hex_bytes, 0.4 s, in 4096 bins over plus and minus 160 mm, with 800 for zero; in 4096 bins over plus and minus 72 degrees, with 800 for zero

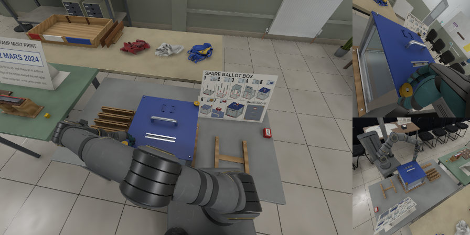R -211 559 246, 0 100 0, 94 0 35, 36, tips 13 15 105, 18 63 106, 4 63 105. Base. Head 0 56. Camera 819, 0 83 56, 100 0 0

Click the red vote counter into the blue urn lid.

81A8167088008008005878067757FB80088C80080088E7FF800800800800800
